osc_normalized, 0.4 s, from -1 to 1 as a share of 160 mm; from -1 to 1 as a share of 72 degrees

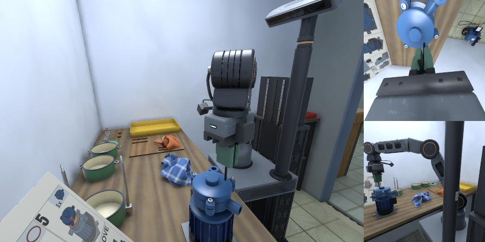R 344 390 255, 0 0 -100, -92 -39 0, 5. Base. Camera 510 679 445, -21 -93 -30, -97 23 -2

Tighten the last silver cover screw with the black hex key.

[-0.153, -0.097, -0.034, -0.002, 0.001, 0.288, 0.96, 0.000, 0.000, 0.000]
